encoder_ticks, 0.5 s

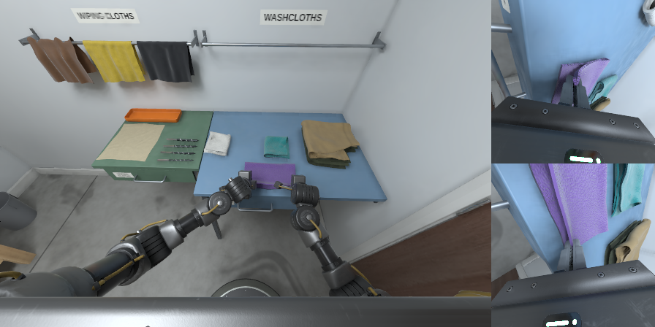R joints 7 6 -25 102 35 -65 83, 563 -215 825, 66 -8 -74, 74 -2 67, 3. L joints 27 6 -57 85 5 -62 -40, 585 -18 825, 66 -21 -72, 74 -2 67, 4. Torso joints 813. Base. Head 0 50. Camera 127 0 1504, 64 0 -77, 0 -100 0
2122,2111,1769,3204,2442,1309,2992,3,2360,2115,1396,3020,2107,1343,1596,4,813,0,0,2048,2048,2620

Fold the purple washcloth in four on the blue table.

2135,2115,1764,3201,2440,1299,3000,25,2364,2108,1411,3016,2095,1334,1597,25,813,0,0,2048,2049,2620
